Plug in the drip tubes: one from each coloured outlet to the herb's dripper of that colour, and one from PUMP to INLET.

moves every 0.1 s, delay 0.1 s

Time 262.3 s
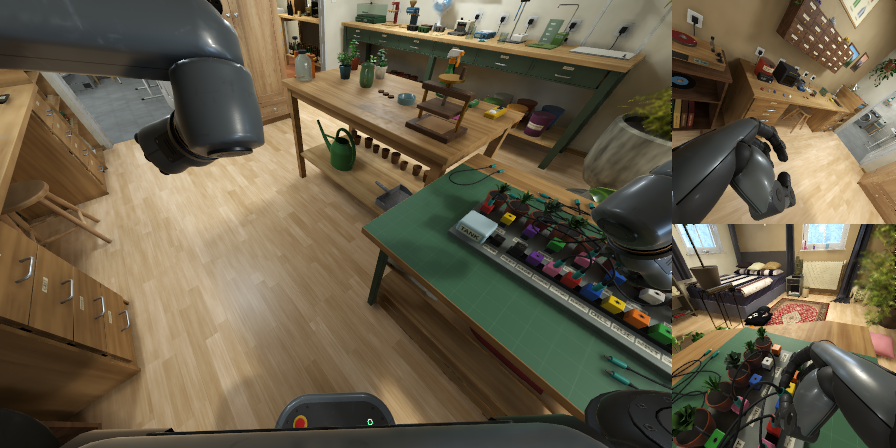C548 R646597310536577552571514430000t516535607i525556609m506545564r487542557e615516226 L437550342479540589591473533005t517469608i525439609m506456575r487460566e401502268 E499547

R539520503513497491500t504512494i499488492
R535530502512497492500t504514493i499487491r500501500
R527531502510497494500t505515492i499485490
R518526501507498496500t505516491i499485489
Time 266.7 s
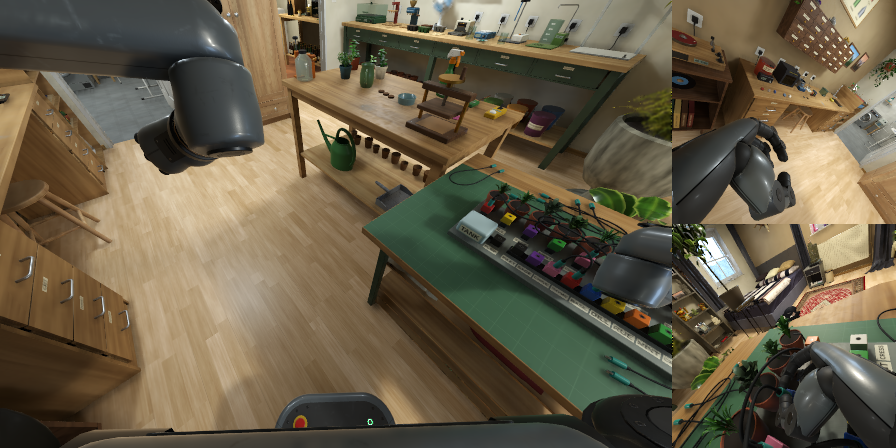C548 R669617316544552574577520440000t515535608i525556610m506545564r486543557e622527237 L437550342479540589591473533005t517469608i525439609m506456575r487460566e401502268 E499547

R501495499t507522487i498479483
R500493500t508517491i499481485
R499492500t508512494i499485489m500501499r500500499
R499492499t507508497i499489492m500501498r500501498
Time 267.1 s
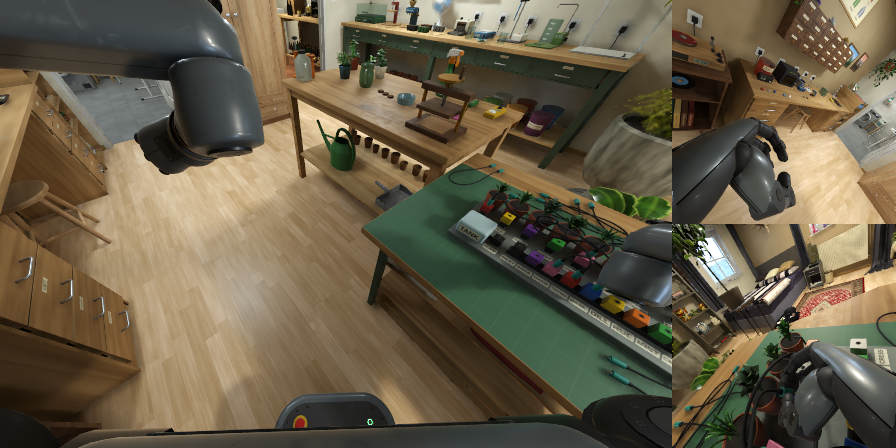C548 R668614316544552574577520440000t513537606i525555610m506545563r486543556e621525235 L437550342479540589591474533005t517469608i525439609m506456575r487460566e400502268 E499547

R494492494500501502500t507506498i499491493m500500499
R489493490500502504500r500501500
R492495492501502503500t505507497m500500501r500500501 L499500499
L500500500
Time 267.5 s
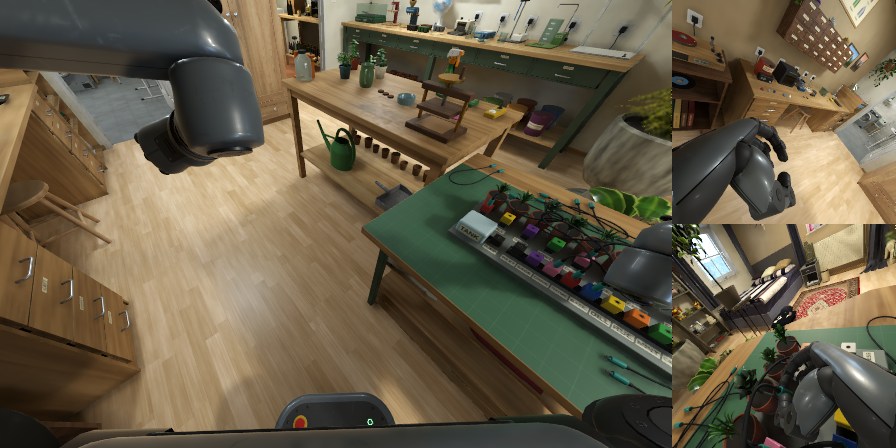C548 R666611313543553573575523438000t517535608i525556610m506545562r486544555e619522233 L437550342479540589591474533005t517469608i525439609m506456575r487460566e400502268 E499547

Ri499491494m500500501
R501501500r500499500
hold
L499500499
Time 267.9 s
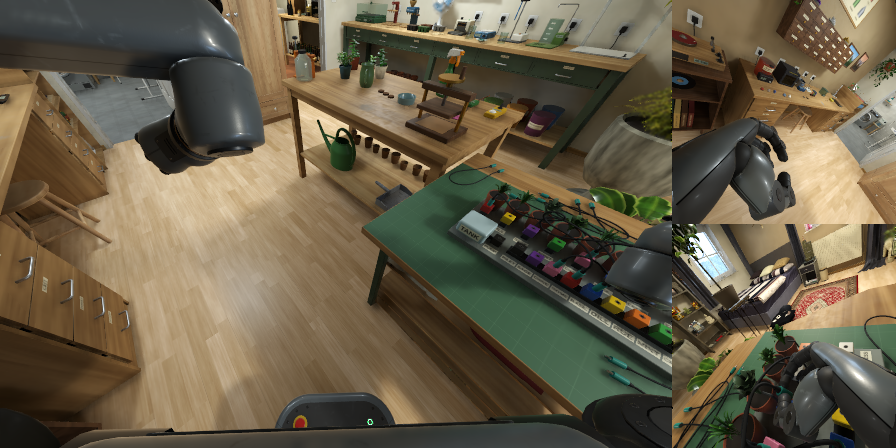C548 R665611313543553573575524438000t517535608i525556610m506545563r486543556e619522232 L437550342479540589591474533005t517469608i525439609m506456575r487460566e400502268 E499547

hold
hold
hold
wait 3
R507504508502498495500
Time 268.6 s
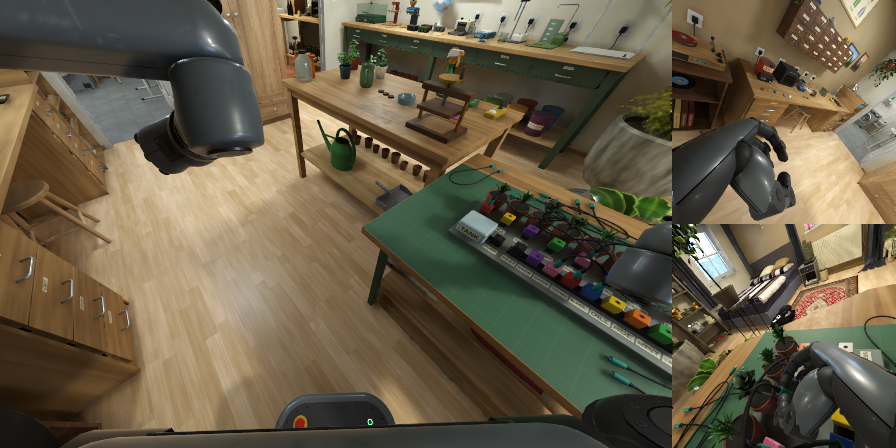C548 R666611313543553573575524438000t517535608i525556610m506545563r486543556e619522232 L437550342479540589591474533005t517469608i525439609m506456575r487460566e400502268 E499547

R512507515504497490500
R509508511503498493500i499490493
R503506504t502509496
R500505500t503510496i499489492
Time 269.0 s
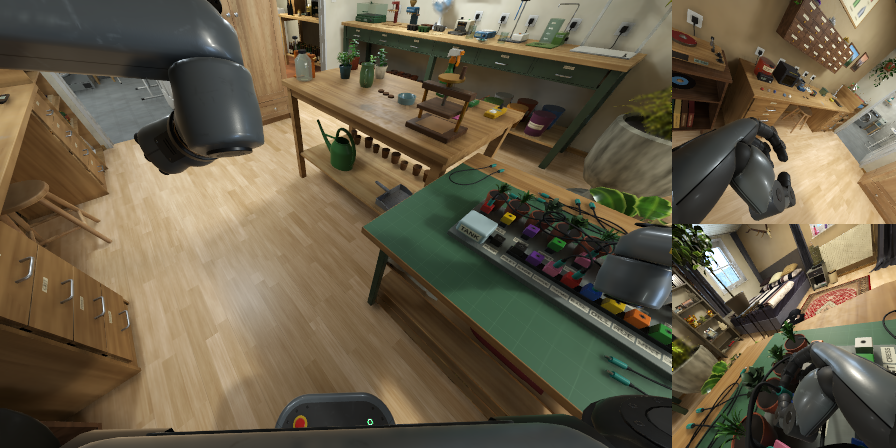C548 R669614317545546576579519441000t517535608i525556610m506545563r486543556e621526236 L437550342479540589591474533005t517469608i525439609m506456575r487460566e400502267 E499547

R499506499
R500506500
R501506500
R500505500
